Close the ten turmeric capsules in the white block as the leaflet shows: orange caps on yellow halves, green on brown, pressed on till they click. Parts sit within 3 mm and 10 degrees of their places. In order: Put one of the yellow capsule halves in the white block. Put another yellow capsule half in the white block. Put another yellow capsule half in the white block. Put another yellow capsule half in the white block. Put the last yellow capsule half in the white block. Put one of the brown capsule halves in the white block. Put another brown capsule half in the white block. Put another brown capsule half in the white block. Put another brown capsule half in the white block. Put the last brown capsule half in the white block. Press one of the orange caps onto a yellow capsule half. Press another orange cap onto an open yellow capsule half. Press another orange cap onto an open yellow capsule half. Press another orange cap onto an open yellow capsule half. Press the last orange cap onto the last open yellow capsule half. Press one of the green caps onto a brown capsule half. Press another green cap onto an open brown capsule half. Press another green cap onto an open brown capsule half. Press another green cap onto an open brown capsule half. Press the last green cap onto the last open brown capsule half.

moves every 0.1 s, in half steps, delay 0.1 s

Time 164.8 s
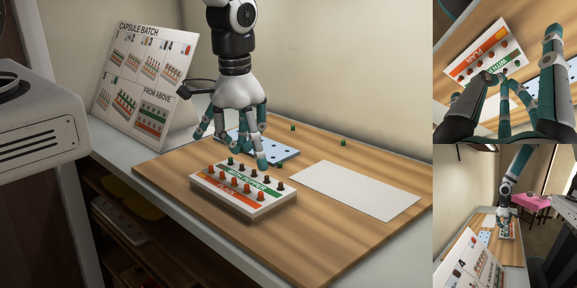C525 R504592443500600500579500562008t500489647i599468641m508510646r493509647l400468640e463442410

R500518498
R501524496
R503524497
R502522499
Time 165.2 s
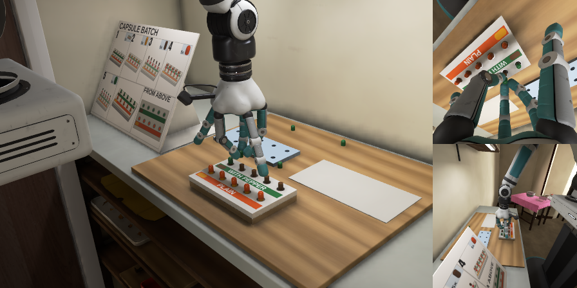C525 R504596443500600500579500561008t500489647i599468641m508510646r493509647l400468640e466445412

R499520498
R499514498
R499508498
hold
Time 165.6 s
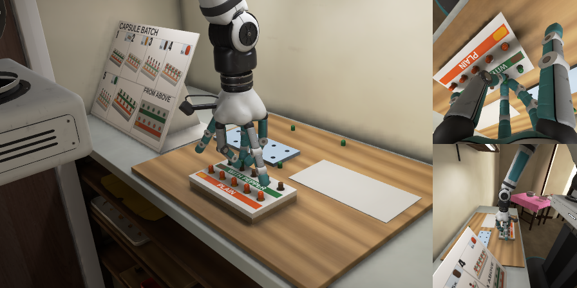C525 R504600443500600500579500561008t500489647i599468641m508510646r493509647l400468640e468447413

hold
hold
R500500498t500509495m497494497r505493495
R500504498t500515491i502499498m493490493r508488491l499500499
